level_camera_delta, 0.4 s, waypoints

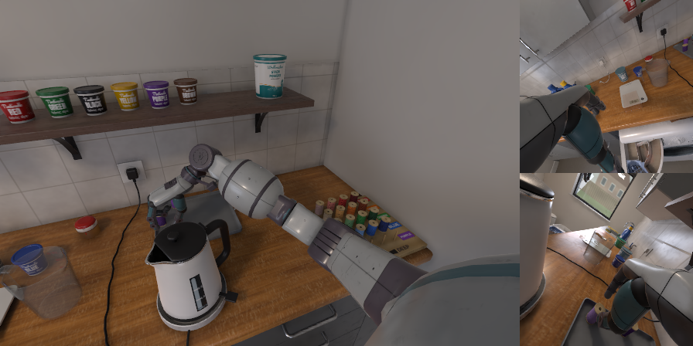R -300 543 573, -19 98 -7, -91 -20 -37, 18, tips 22 31 153, 23 85 155, 9 54 93. L -603 304 -72, 0 100 0, 64 0 -77, 119, tips 21 14 152, 30 -130 154, 6 -130 154. Base. Head -39 32. Camera 631, 0 52 85, 100 0 0

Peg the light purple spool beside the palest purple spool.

R496524499500500500501t500499500i500500500m500500500 L500500500 B500500500
